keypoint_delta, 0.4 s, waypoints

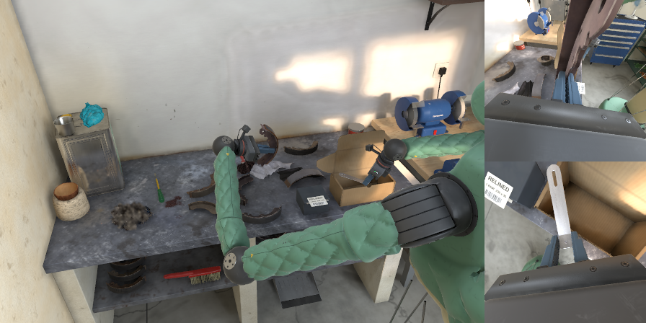R 509 1060 1371, -34 91 23, 56 0 83, 23. L 88 876 1360, 92 28 29, 26 16 -95, 3. Base. Camera 1209, -2 57 82, 100 4 0

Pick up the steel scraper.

R498533501512499518487499482 L500499500499500505501501496 B500500500
